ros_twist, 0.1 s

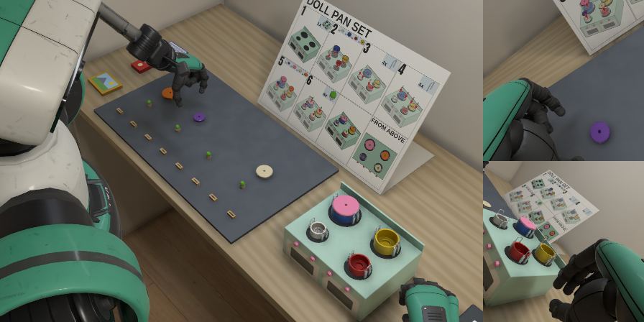R 538 -171 137, 21 46 -86, 36 79 50, 12, tips 15 33 124, 21 60 125, 4 61 125, -12 61 122, -28 63 109. L 381 552 68, 0 -1 -100, -90 -43 0, 36, tips 15 -11 124, 15 -82 125, 7 -43 74, -10 -40 66, -21 -39 59. Base. Camera 99 -584 1029, 24 66 -71, 94 -34 0

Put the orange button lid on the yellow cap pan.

right_twist: {linear: {x: 0.000, y: 0.000, z: 0.000}, angular: {x: 0.00, y: 0.00, z: 0.00}}
right_gripper: {position: 0.012}
right_thumb: {thumb_x: 0.000, thumb_y: 0.000, thumb_z: 0.000}
right_index: {index_x: 0.000, index_y: 0.000, index_z: 0.000}
right_middle: {middle_x: 0.000, middle_y: 0.000, middle_z: 0.000}
right_ring: {ring_x: 0.000, ring_y: 0.000, ring_z: 0.000}
right_little: {little_x: 0.000, little_y: 0.000, little_z: 0.000}
left_twist: {linear: {x: -0.081, y: 0.188, z: -0.035}, angular: {x: -0.02, y: -0.01, z: 0.25}}
left_gripper: {position: 0.036}
left_thumb: {thumb_x: 0.000, thumb_y: 0.000, thumb_z: 0.000}
left_index: {index_x: 0.000, index_y: 0.000, index_z: 0.000}
left_middle: {middle_x: 0.000, middle_y: 0.000, middle_z: 0.000}
left_ring: {ring_x: 0.000, ring_y: 0.000, ring_z: 0.000}
left_little: {little_x: 0.000, little_y: 0.000, little_z: 0.000}
cmd_vel: {linear: {x: 0.000, y: 0.000}, angular: {z: 0.00}}
